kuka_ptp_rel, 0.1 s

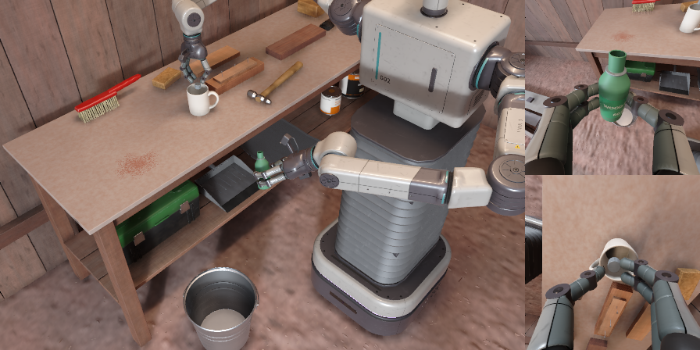R joints 52 111 -65 92 -76 72 -129, 352 -663 931, 0 0 -100, 36 -93 0, 21, tips 0 -19 145, 12 18 146, -12 19 146. L joints 88 30 -91 94 -96 30 -108, 568 -126 975, 32 -75 -58, -95 -26 -19, 29, tips 0 24 145, 12 -22 146, -12 -23 146. Torso joints 240. Camera 1249 545 1890, -51 -51 -69, -70 71 -1

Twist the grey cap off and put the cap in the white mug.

R: PTP_REL {A1 0.76, A2 -0.61, A3 1.26, A4 1.78, A5 -0.27, A6 1.39, A7 3.43}
R: GRIP(45.3)
R: SET_index({index_x 0.0, index_y 1.2, index_z 0.1})
L: PTP_REL {A1 -0.13, A2 -0.08, A3 -0.06, A4 -0.12, A5 0.00, A6 -0.08, A7 -0.08}
L: GRIP(14.5)
SET_torso({t1 1.0})
